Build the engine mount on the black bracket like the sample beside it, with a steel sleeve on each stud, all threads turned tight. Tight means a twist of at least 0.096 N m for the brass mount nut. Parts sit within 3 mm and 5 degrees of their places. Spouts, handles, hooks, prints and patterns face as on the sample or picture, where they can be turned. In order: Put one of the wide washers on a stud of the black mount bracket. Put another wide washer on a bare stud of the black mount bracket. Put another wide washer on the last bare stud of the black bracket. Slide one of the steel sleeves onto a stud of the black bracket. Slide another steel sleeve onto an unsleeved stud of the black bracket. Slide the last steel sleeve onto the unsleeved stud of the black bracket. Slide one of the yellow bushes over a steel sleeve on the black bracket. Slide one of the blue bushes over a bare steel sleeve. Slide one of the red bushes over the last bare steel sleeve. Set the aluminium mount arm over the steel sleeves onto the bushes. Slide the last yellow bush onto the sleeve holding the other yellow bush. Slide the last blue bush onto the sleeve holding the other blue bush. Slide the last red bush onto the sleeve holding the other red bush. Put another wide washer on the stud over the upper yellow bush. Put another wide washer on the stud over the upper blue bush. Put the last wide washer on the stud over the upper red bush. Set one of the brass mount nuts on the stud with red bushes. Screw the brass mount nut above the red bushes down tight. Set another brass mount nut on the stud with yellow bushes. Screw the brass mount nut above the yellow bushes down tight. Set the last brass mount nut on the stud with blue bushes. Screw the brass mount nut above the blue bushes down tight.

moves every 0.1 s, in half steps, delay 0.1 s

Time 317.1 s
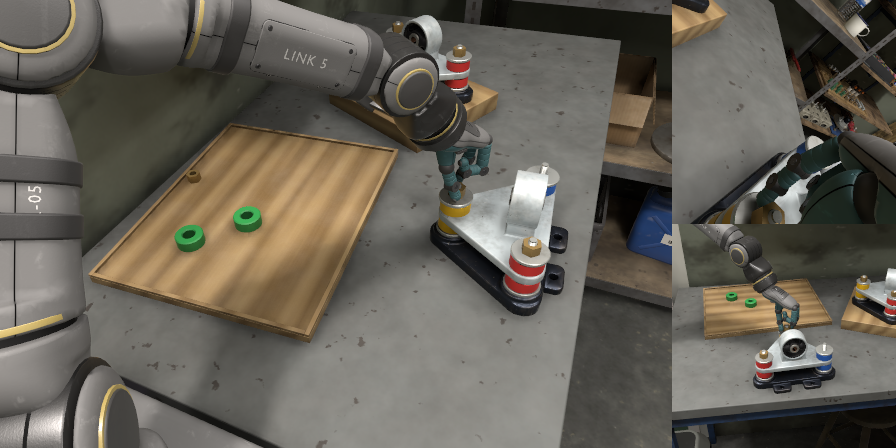C542 R532603382500600500588500547001t502529605i523547605m506537558e449526329

Rt510508498i495492496
Rt510509497
Rt510510497i495491496
Rt510511497i496490496
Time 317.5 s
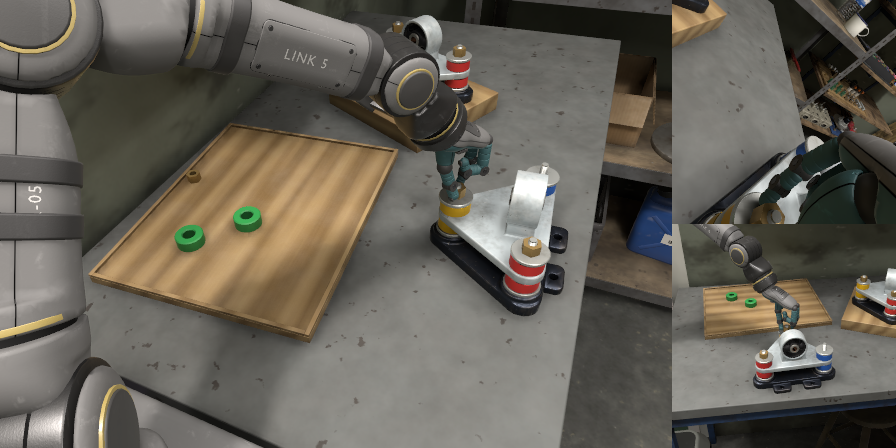C542 R532603382500600501588500547004t506527605i520548605m506537558e449526329

Rt510512496i496490496
Ri497489496
hold
Rt503499500i498501500
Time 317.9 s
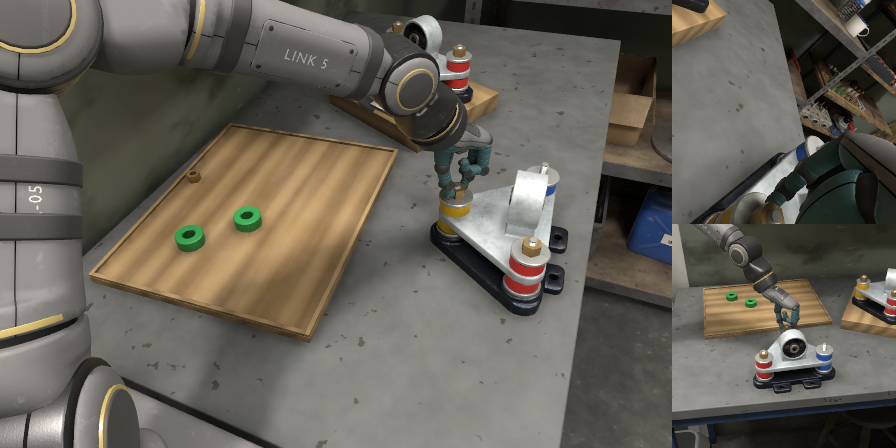C542 R532603382500600500588500547007t511525605i515551606m506537558e449526329

Rt502496500i499504500
Rt501496500i499505500
Rt498497500i502503500
Rt491500500i507501500
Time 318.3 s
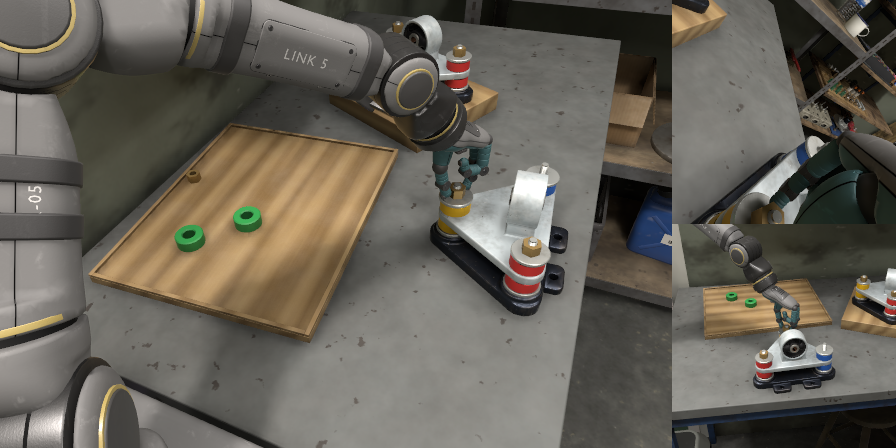C542 R532603382500600501588500547011t514522605i513554606m506537558e449526329

Rt487503500i511497500
Rt487506500i511494500
Rt494507499i506493499
Rt503510499i499490498
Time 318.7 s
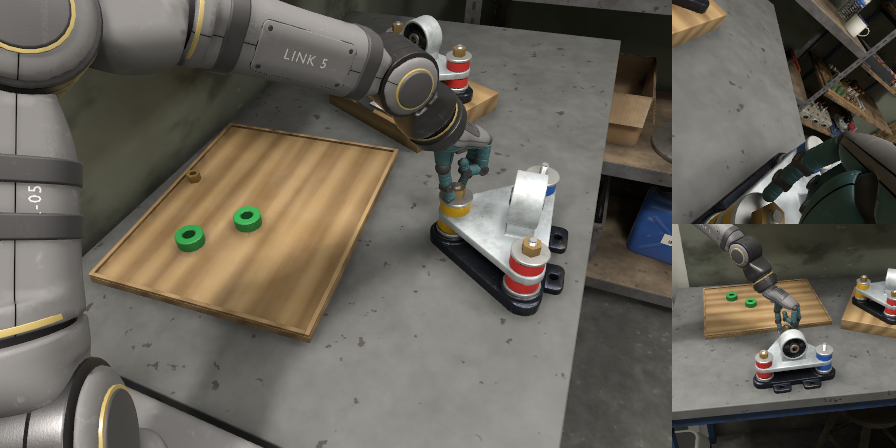C542 R532603382500600500588500547010t503523605i523553606m506537558e449526329

Rt509513498i494488496
Rt511509499i494490497
R502500501
Rt510508499
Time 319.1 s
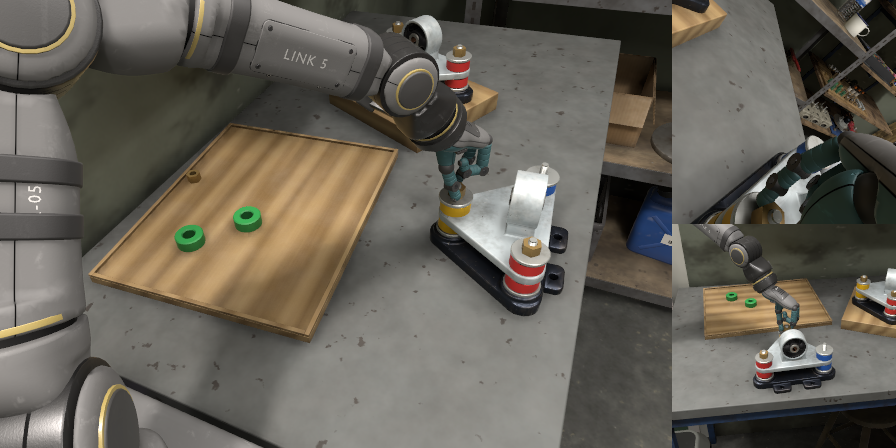C542 R532603382500600500588500547001t503529605i523547605m506537558e449526329

Rt510509497i496491496
Ri495491496
Rt510510496
Rt510511496i495490496
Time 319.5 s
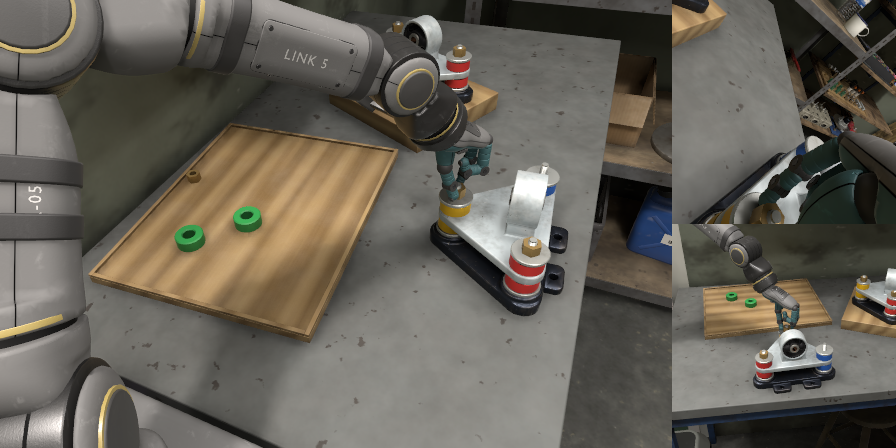C542 R532603382500600501588500547004t506526605i521548605m506537558e449526329

Rt510512496
hold
Rt504501500i497501500
Rt503498500i498503500
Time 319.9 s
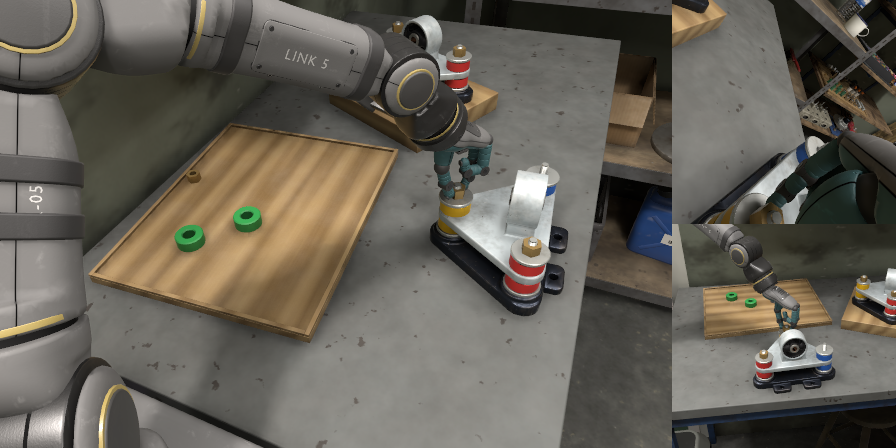C542 R533603382500600501588500547007t512524605i515550606m506537558e449526329

Rt502496500i498505500
Rt500497499i500504499
Rt494498500i505502500
Rt488502500i510499500
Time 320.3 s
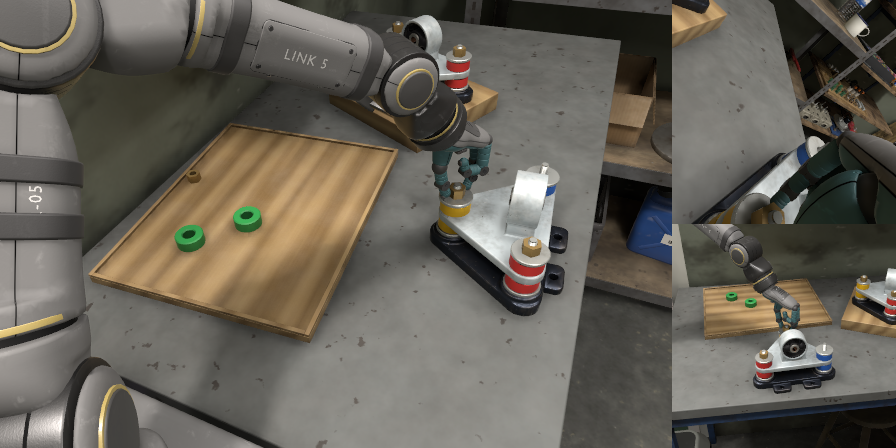C542 R532603383500600500588500547012t514521605i513554606m506537558e449526329

Rt487505500i512495500
Rt491507500i508494500
Rt499509500i501491499
Rt507512499i496489497
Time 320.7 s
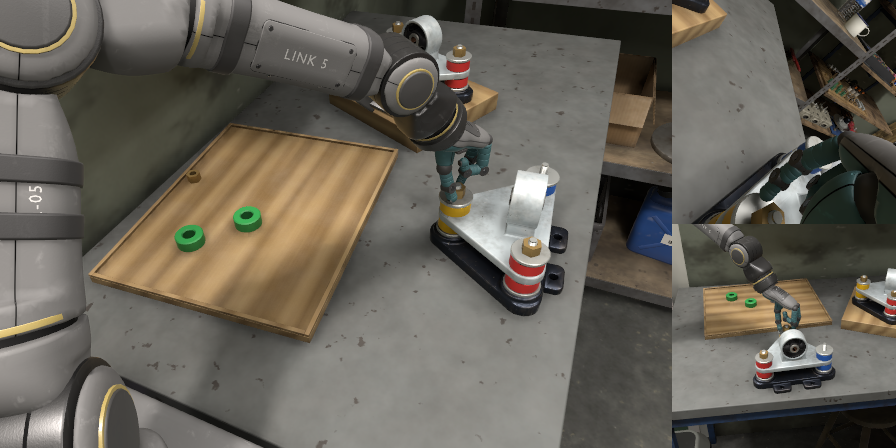C542 R532603383500600500588500547008t501524605i525552606m506537558e449526329

Rt510513498i494487496
Rt511508499i495492497
Ri495492497
Rt510508498
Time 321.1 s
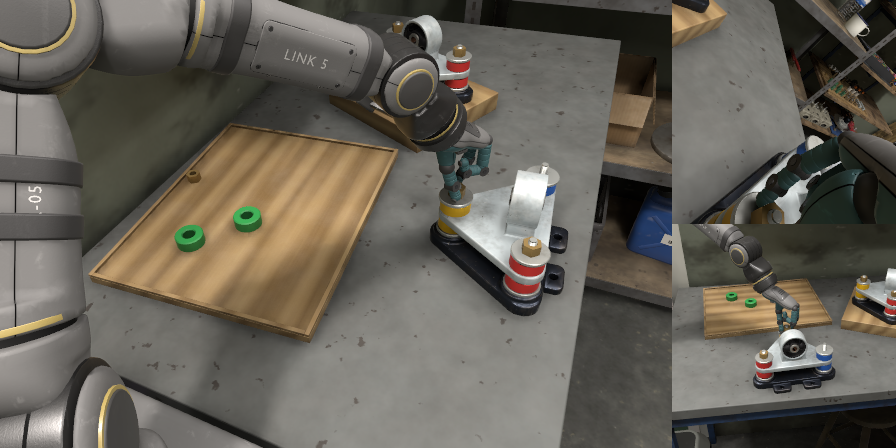C542 R532603382500600500588500547001t503528605i523547605m506537558e449526329

Rt510509497i495491496
Rt510511497
Rt510511496i495490496
hold
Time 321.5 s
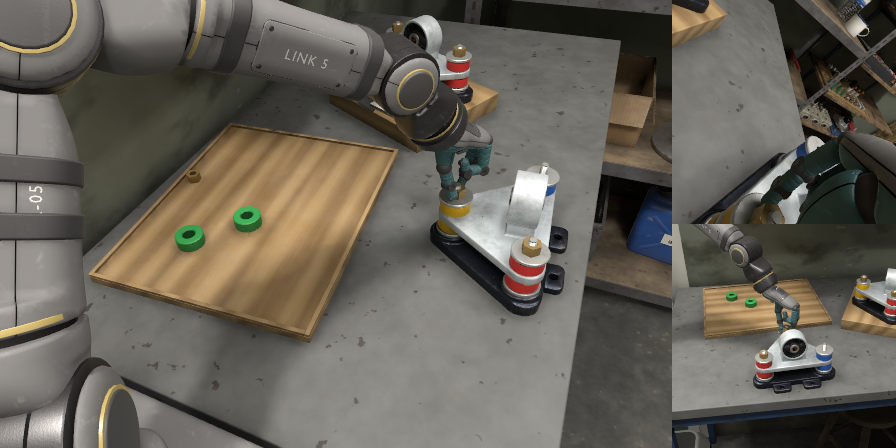C542 R533603383500600501588500547006t507525605i518549606m506537558e449526329

R500500500t508513496
Rt507514496
Rt503500500i499502500
Rt502497500i499505500
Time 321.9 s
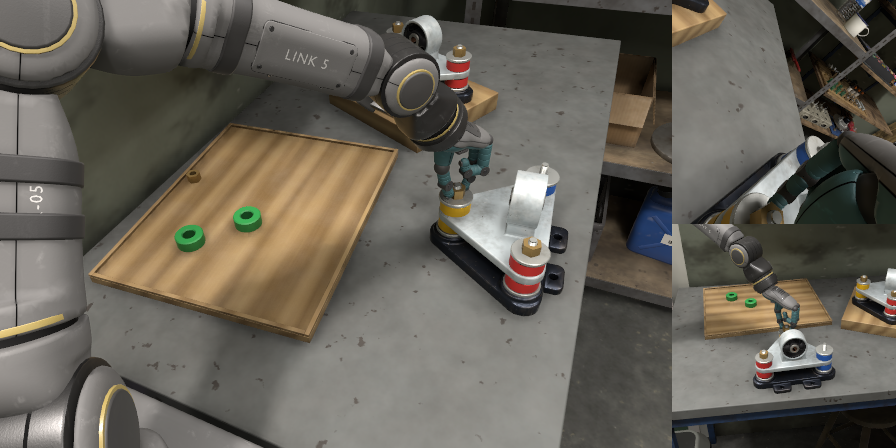C542 R533603382500600501588500547007t513524605i514550606m506537558e449526329

Rt501496499
Rt497497499i503503499
Rt491500499i508500499
Rt487504500i512497500
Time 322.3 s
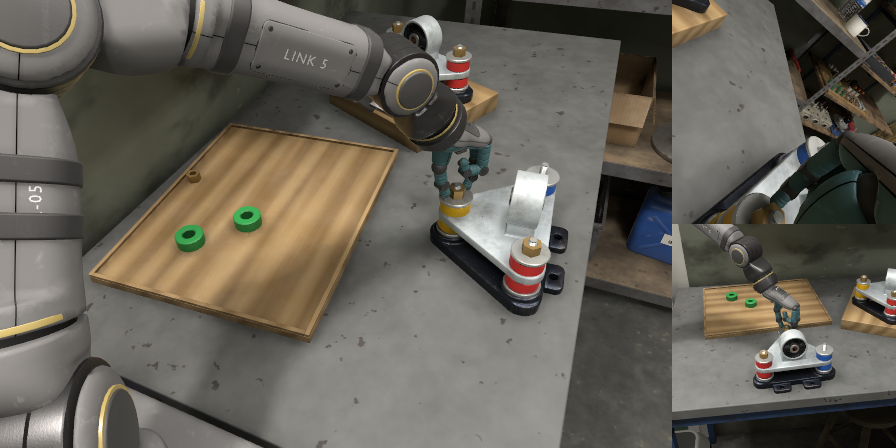C542 R532603383500600501588500547013t514521604i513555606m506537558e449526329

Rt488506500i511495500
Rt495508500i504493500
Rt503511499i497489498
Rt509513498i493487496
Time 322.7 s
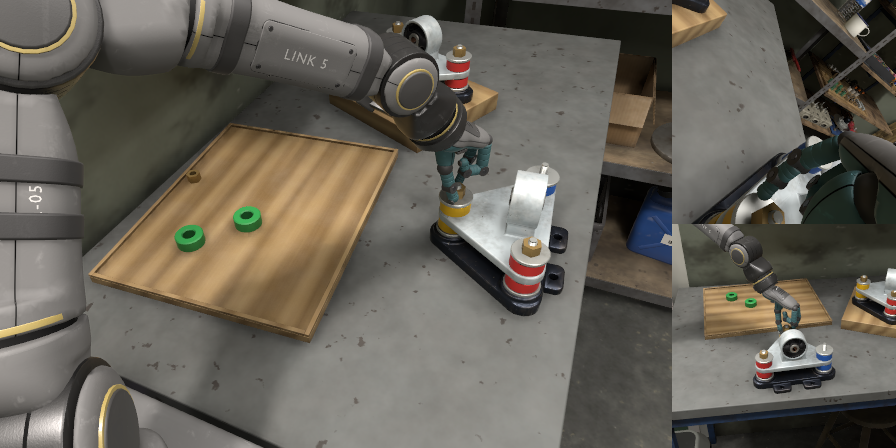C542 R532603383500600500588500547006t501525604i526551605m506537558e449526329

Rt511509499i494490497
Ri496492497
Ri496492497
Rt509508499
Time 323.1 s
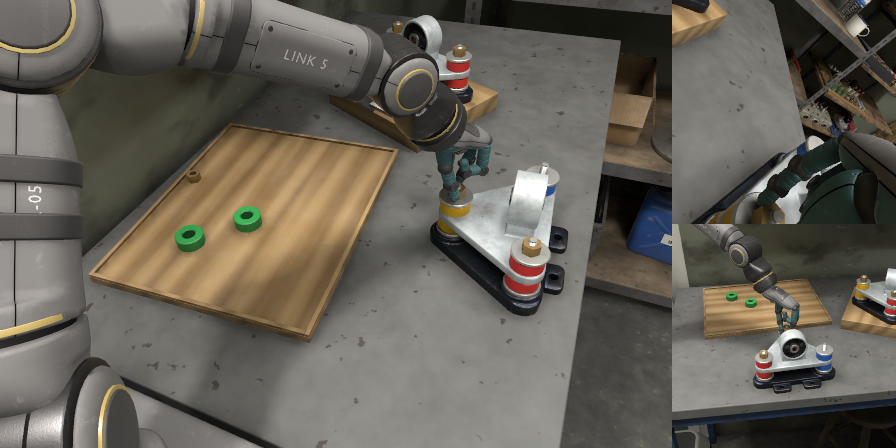C542 R532603382500600501588500547002t504528605i522547606m506537558e449526329

Rt509509498
hold
Ri497491496
Rt508510497i496491496
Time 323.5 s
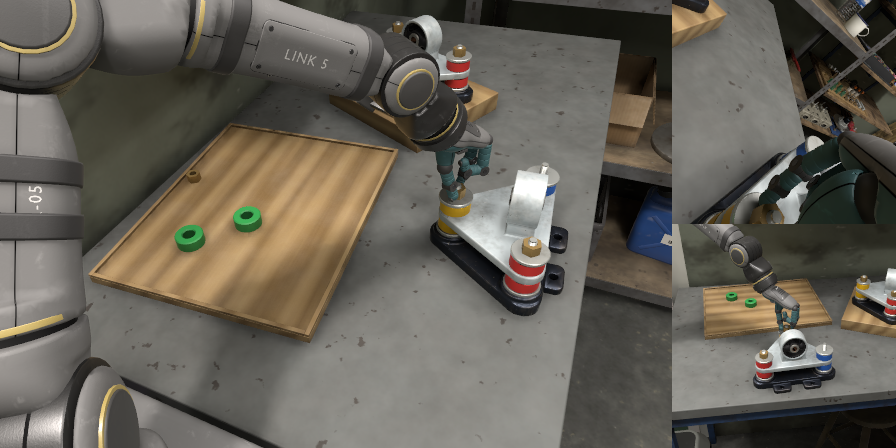C542 R532603382500600501588500547004t506526605i521548606m506537558e449526329

Rt508510497
Rt500500499i499501500
Rt498498500i502503500
Rt497497500i503504500
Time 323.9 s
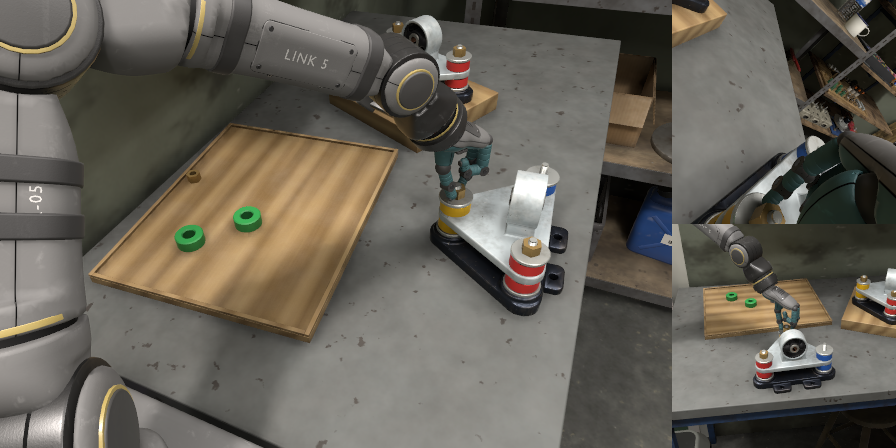C542 R532603382500600501588500547006t507525605i519550606m506537558e449526329

Rt497499500i503503500
Rt496500500i504500500
Rt495502500i504498500
Rt496503500i504497500
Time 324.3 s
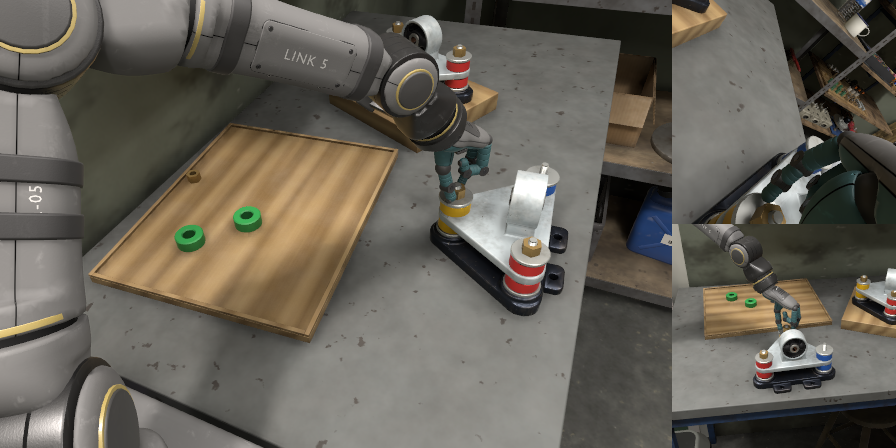C542 R532603383500600500588500547010t503523605i522553606m506537558e449526329

Rt499505499i502496499
Rt504508499i497493498
Rt509511499i494489497
Rt510512498i493488496
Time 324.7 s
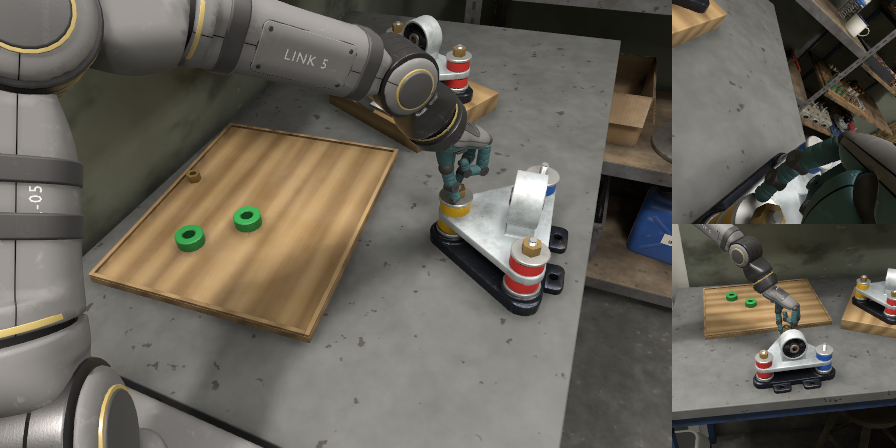C542 R532603383500600500588500547003t501527604i525548605m506537558e449526329

Rt510508499i495491497
hold
Ri496492497
Rt509508499
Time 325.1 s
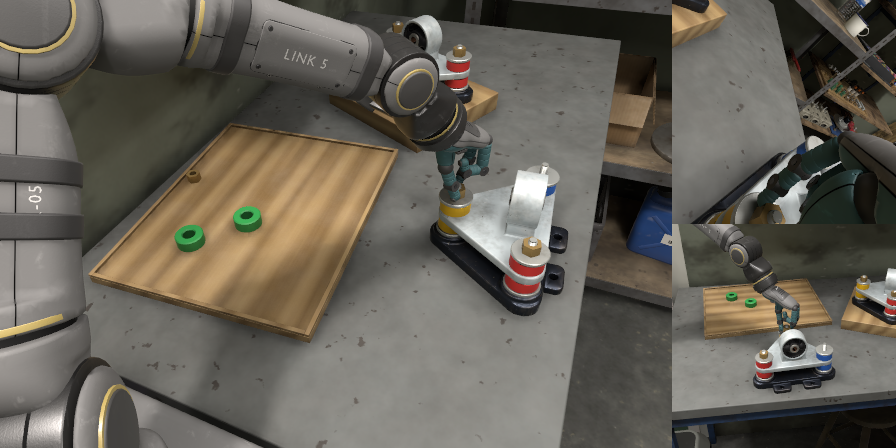C542 R532603382500600500588500547002t503528605i522547605m506537558e449526329

hold
hold
hold
hold
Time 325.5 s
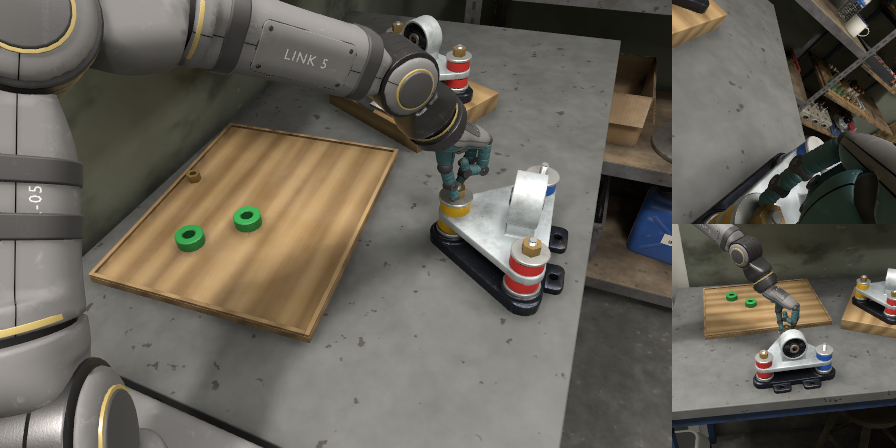C542 R532603383500600501588500547003t504527605i521548606m506537558e449526329

hold
Rt505509498i499492497
Rt500503499i502498499
Rt496498500i504503500
Rt498497500i502504500
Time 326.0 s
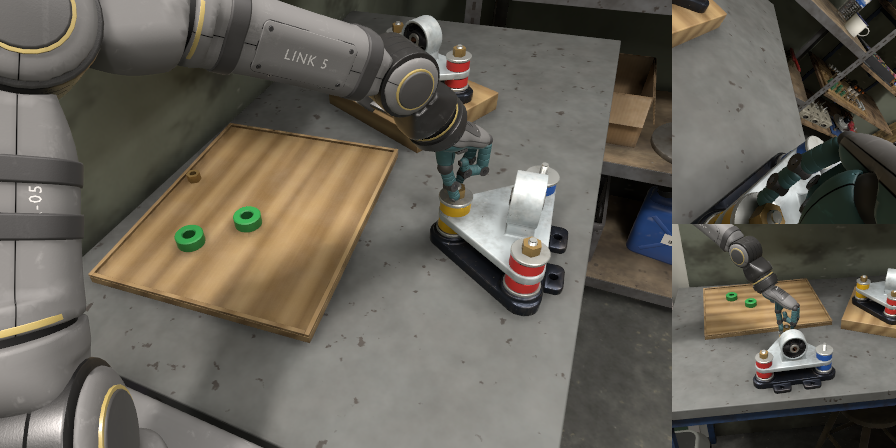C542 R532603382500600500588500547003t503527604i523548605m506537558e449526329

Rt502495500i497506500
Rt508495500i492506500
Rt511495500i489505500
Rt499500500i501500500
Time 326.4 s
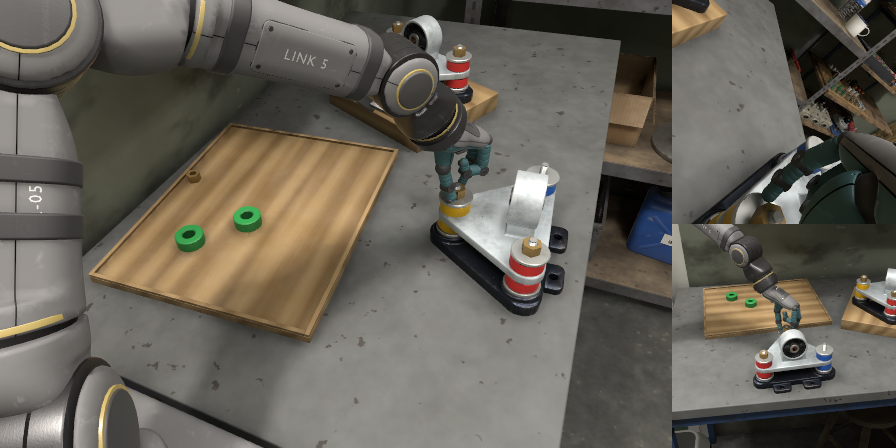C542 R532603383500600500588500547011t506522605i520554605m506537558e449526329

Rt501500500i499501500m500499502
Rt503500500i497502500m499499504
hold
R501502498500492500500t505498500i496503500
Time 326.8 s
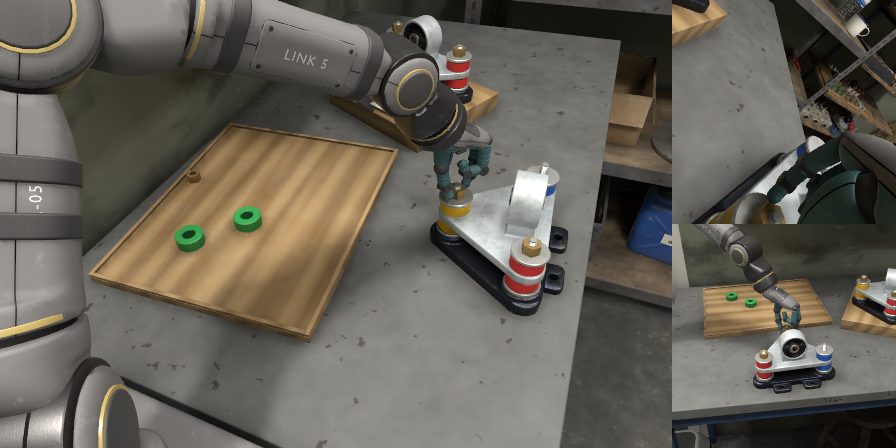C542 R532603383500600500588500547012t510522605i516557606m505536561e449526329

R498502499500476500500i498502500m500500501
R499502497500460500500i499501500
R501498498500450500500
R501498498500448500500
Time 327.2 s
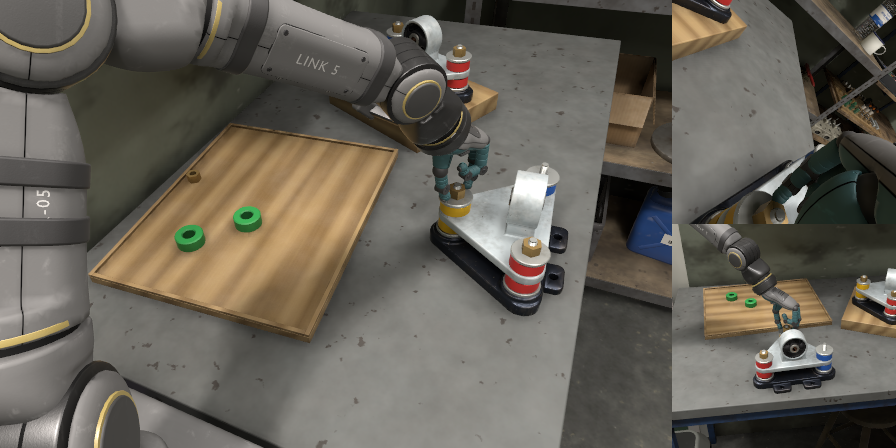C542 R532604382500600500580500560015t513520605i513559606m505536562e453524326

R500498500500448500500
R500498500500456500500
R502498501500472500500
hold
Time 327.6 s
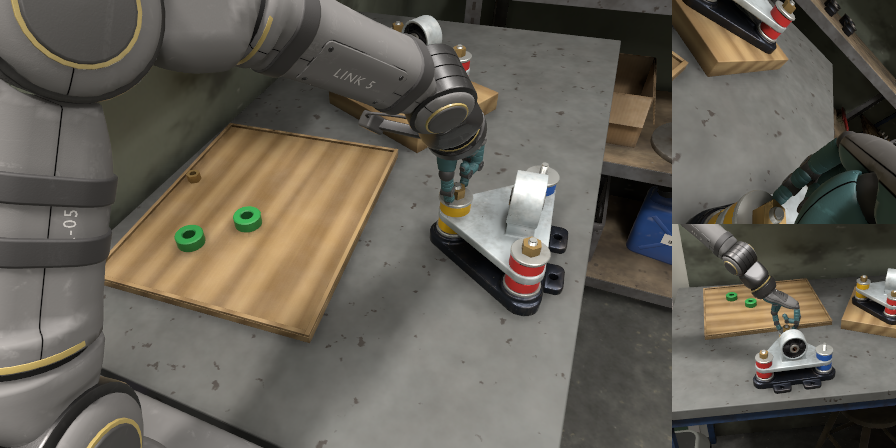C542 R532604382500600500559500581015t513520605i513559606m505536562e463520318

hold
hold
Rt500506500i500494500
hold
Rt500506500i500494500
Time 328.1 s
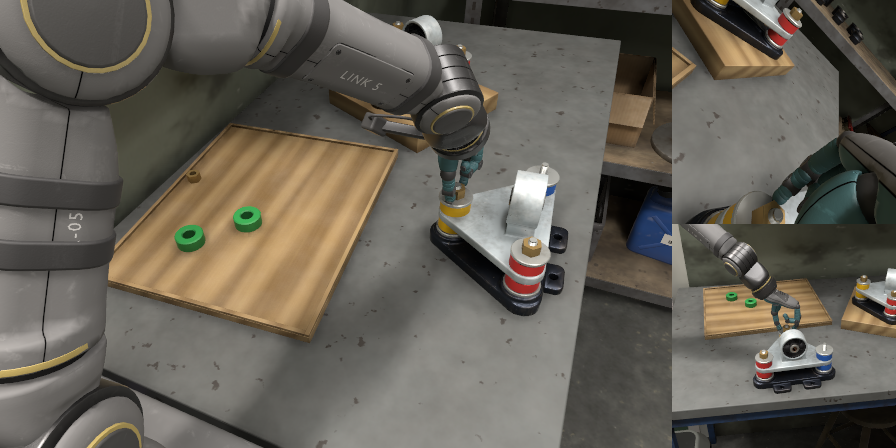C542 R532604382500600500557500582014t513521605i513558606m505536562e464520318

Rt499506500i500493500
R500498500t500502499i500498499
Rt501513496i502487496m500500499
Rt503524490i505476489m500500497
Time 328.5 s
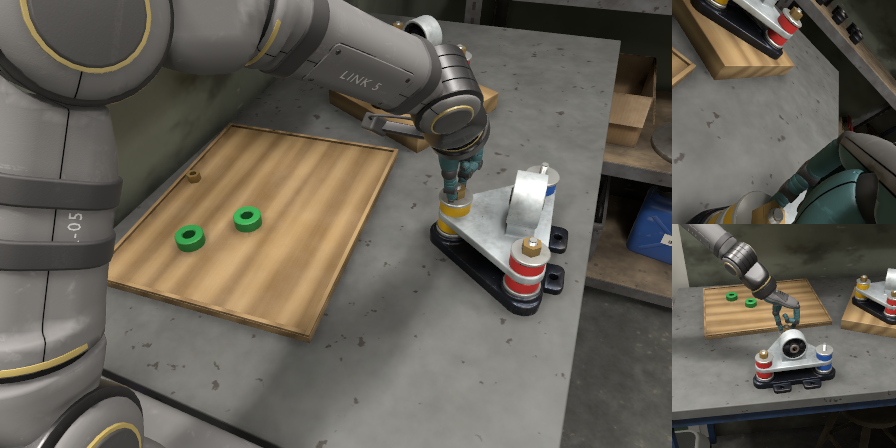C542 R532604382500600500557500582008t513525605i513553606m505536562e464520318

Rt504533484i507468483
Rm500500497
Rt504532484i507469483m500500497
R500500500500506500500
R500500500500522500500m500500497
R500500500500536500500
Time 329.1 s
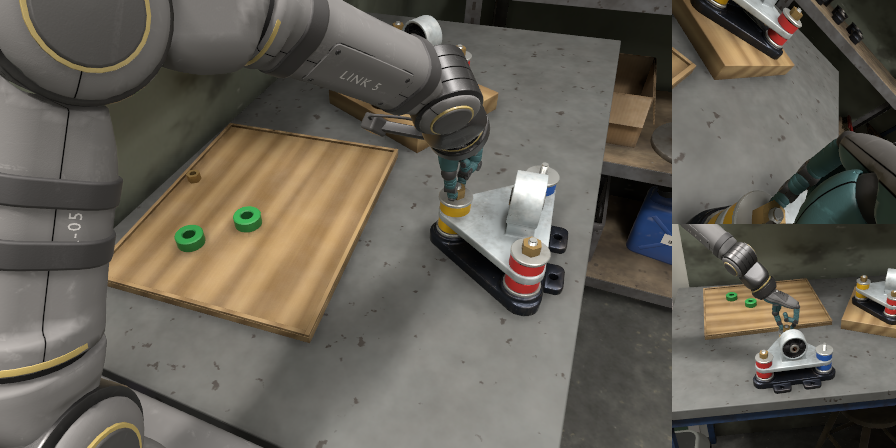C542 R532604382500600500557500582005t513527604i513552605m505537558e464520318

R500500500500544500500
R500500500500546500500m500500498
R500500500500546500500e444524547
R502500501500546500500
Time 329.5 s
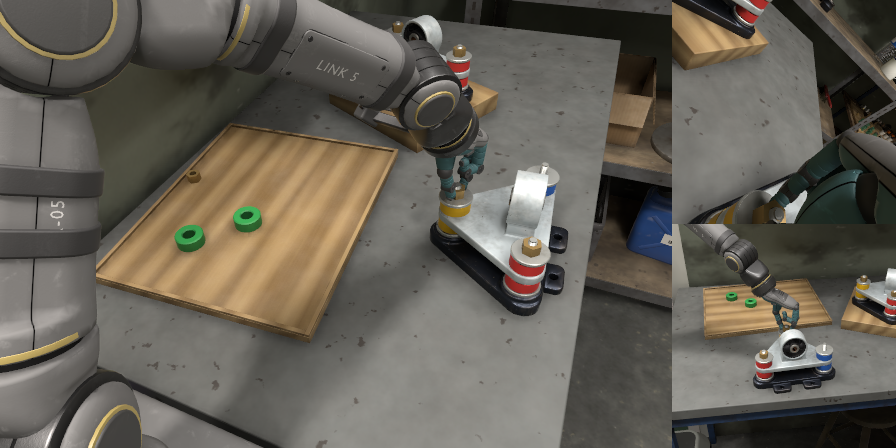C542 R532604382500600500575500566005t513527604i513552605m505537556e458521322

R502500501500546500500m500500498
R500500500500546500500
R500500500500546500500
R500500500500546500500
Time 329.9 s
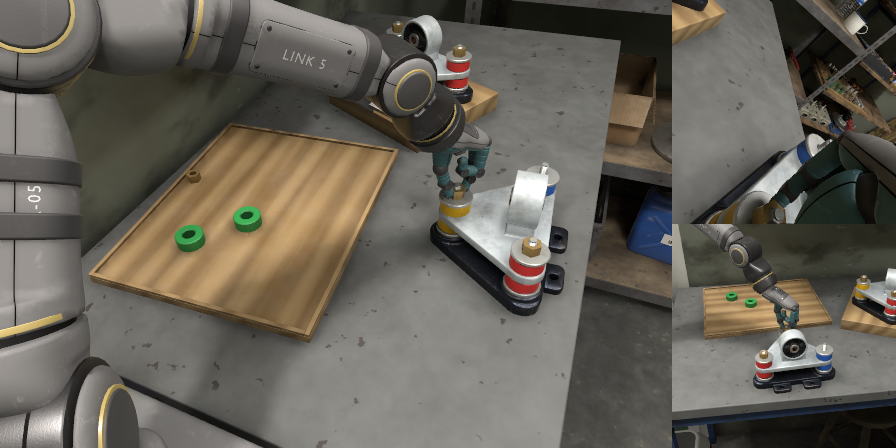C542 R532604382500600500590500543005t512527604i513552605m505537554e448527330

R502498501500546500500
R500498500500546500500
R501498498500546500500
R501500498500546500500
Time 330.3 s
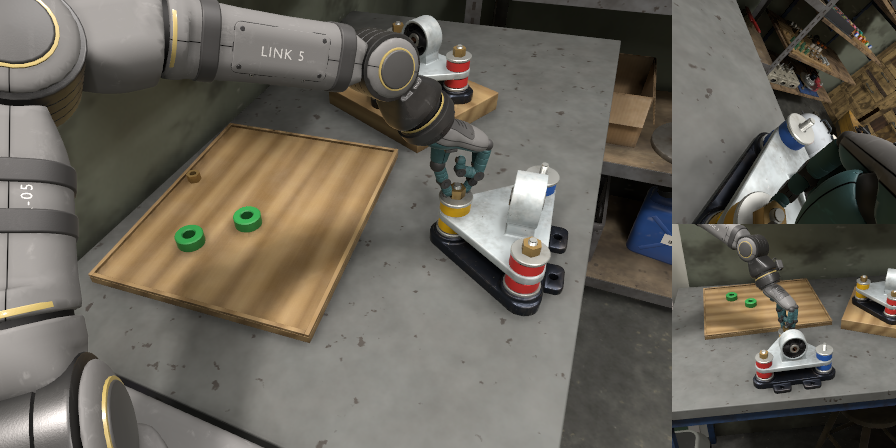C542 R532604382500600501599500517005t511527604i513552605m505537553e441536338

R501500498500546500500
R501500498499546502500
R501500498499546502500
R501500498499546502500
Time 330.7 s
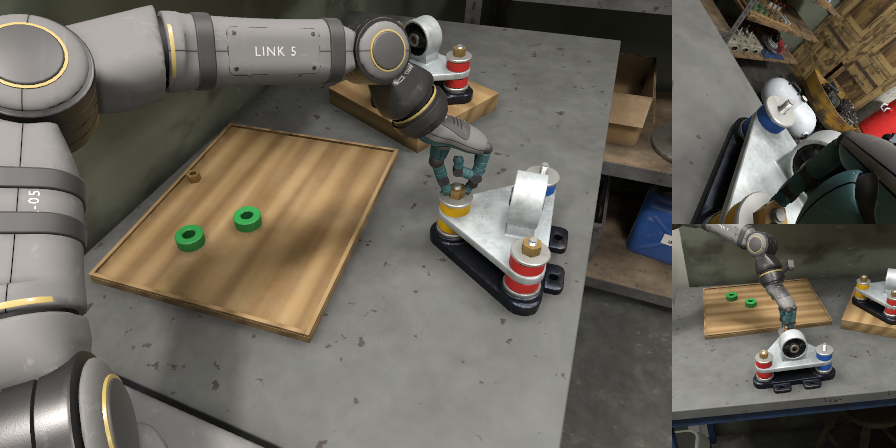C542 R532604382500600501599500489005t510527604i513552605m505537553e439544343

R499500497500546500500t509531485m500501499
R499498497500546500500
R499500497500546500500
R499500497500546500500e529538517
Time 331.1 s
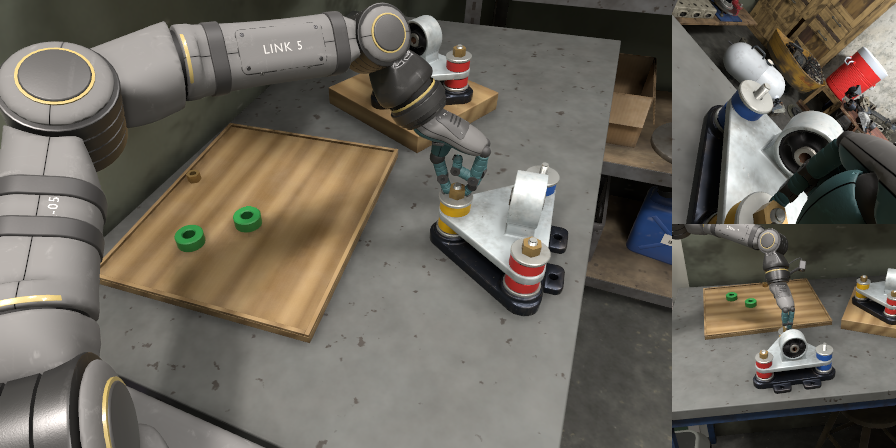C542 R532604382500600501592500462005t510527604i513552605m505538553e441551347

R499500497500546500500
R499498497499546502500
R499498497499546502500t509532484
R499498497501546503500
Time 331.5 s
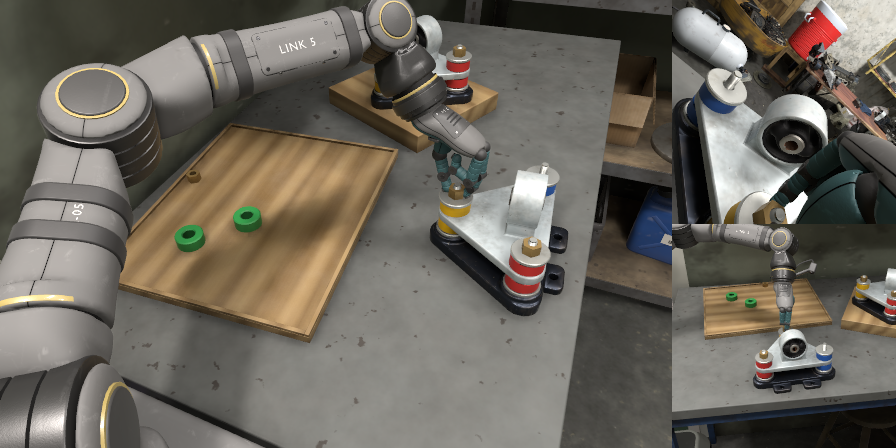C542 R532604382501600500579500438005t510527604i513552605m505538552e447557349

R499500497502546501500
R499498497502542501500
R499498497500534500500t511532484
R499498497500524500500
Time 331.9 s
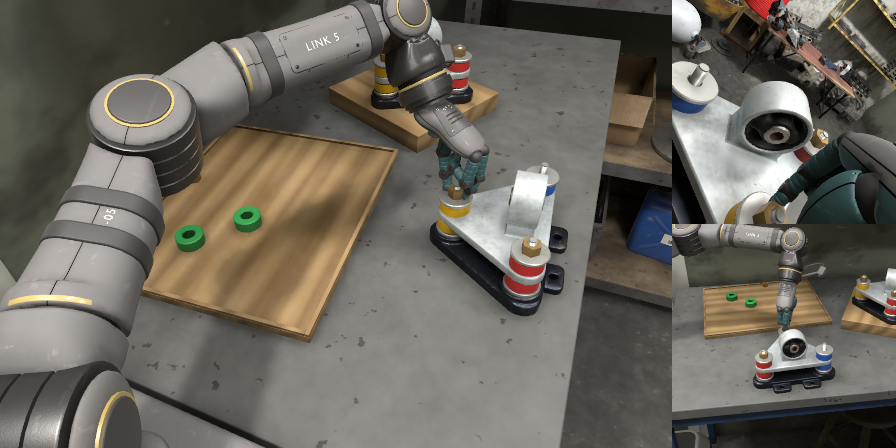C542 R532604382501600500559500419005t508527604i514552605m505538552e455560350

R498498499502518501500
R498498499502516501500t514532483
R498498499501516503500
R498498499501516503500
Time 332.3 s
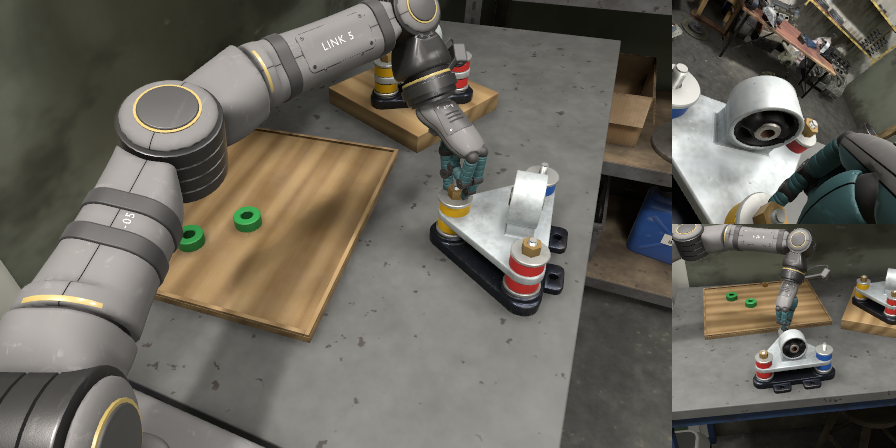C542 R532604382501600500548500412005t508527604i514551605m505538552e460562349

R498498499502514501500
R498498499502514501500
R498498499500496500500
Rt515533483
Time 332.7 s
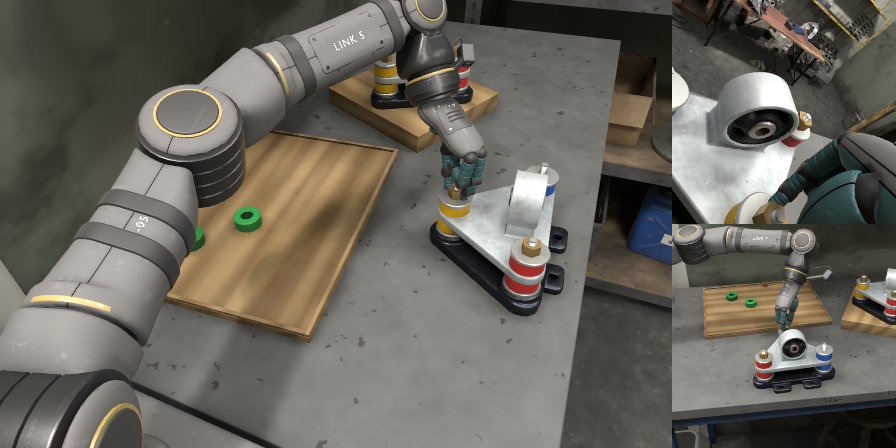C542 R532604382501600500540500408005t508527604i514551605m505538552e464562349

hold
hold
R500498500
Rt508518494i502484494
Rt500499500i500499500
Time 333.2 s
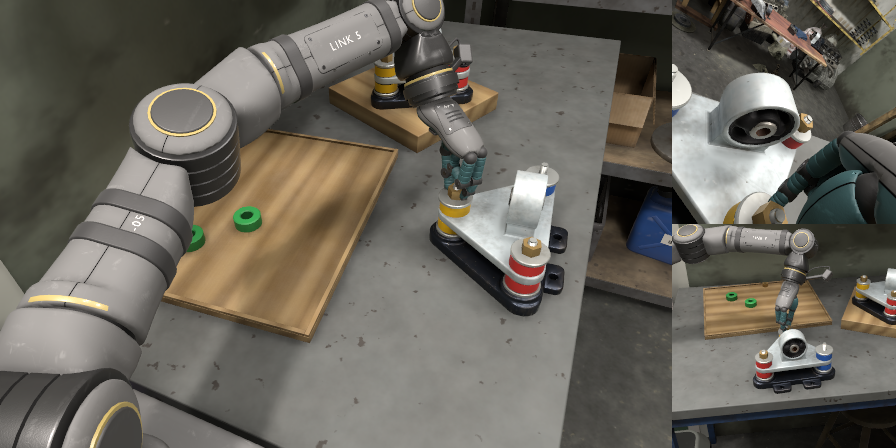C542 R532604382501600499544499410006t509527604i514551605m505538552e463562349

Ri500501500
Rt501499500i500502500
Rt501499500i500502500
Rt501498500i500502500
Rt502493500i499507500m500499504
Rt503494500i499507499m500498506
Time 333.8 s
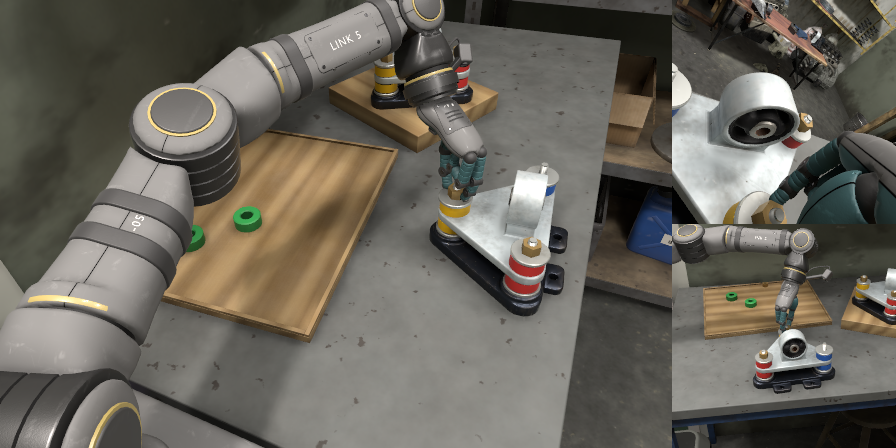C542 R532604382501600500543499410010t509524604i514555606m505538552e463562349

Rt503496500i499505499m500499507
Rt502499500i499500500m500500505
Rt501501500m500501504
R501498498m500500503
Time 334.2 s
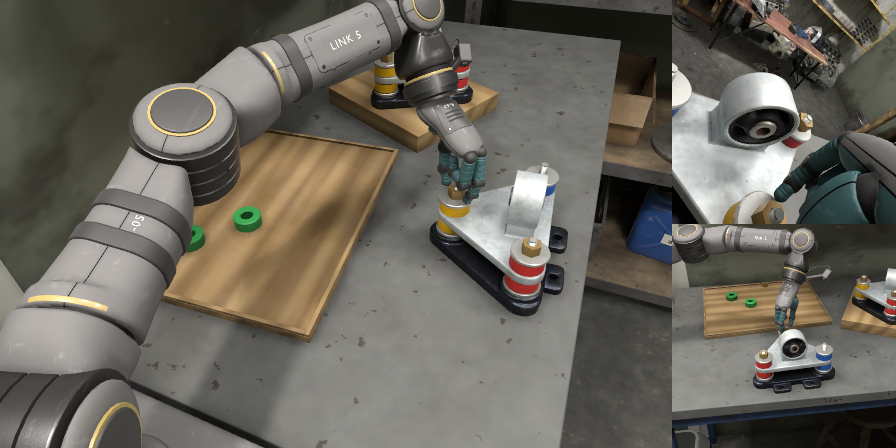C542 R532604382500600500543500410017t512519604i513561605m505536559e463562349

Ri500499500
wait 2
R499490502500498500500t500498500i500502500
R496480502500494500500
R487470505500488500500
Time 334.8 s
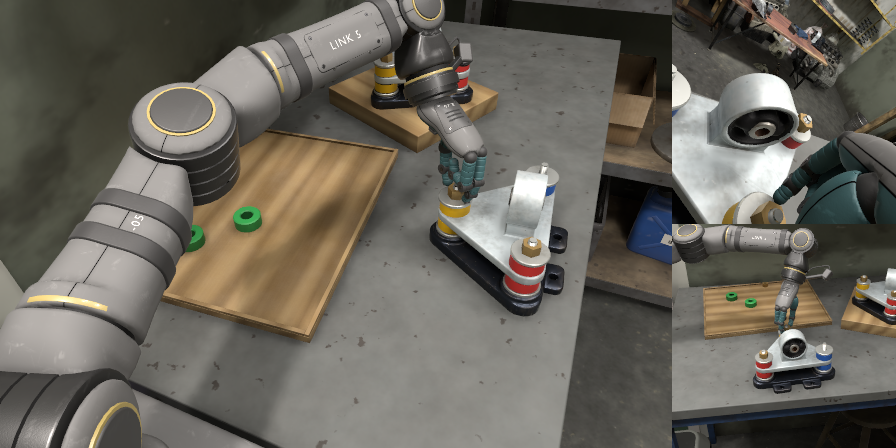C542 R532603382500600500544500410016t512519604i513560606m505536562e463562349

R478468507500480500500
R468472512500474500500
R459480513500466500500
R452492518500460500500
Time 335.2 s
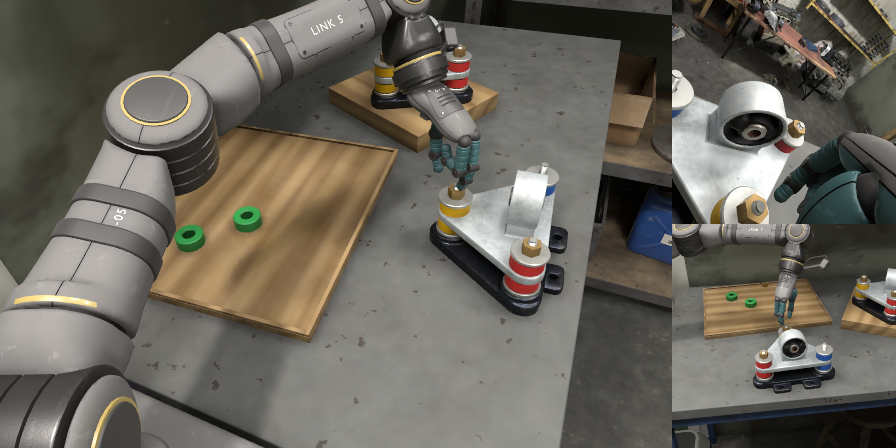C542 R529598384501600500553500415019t512518604i513561606m505536562e457558349

R449500518500456500500
R447506522500454500500
R447508522500454500500e420488486
R445508521500454500500
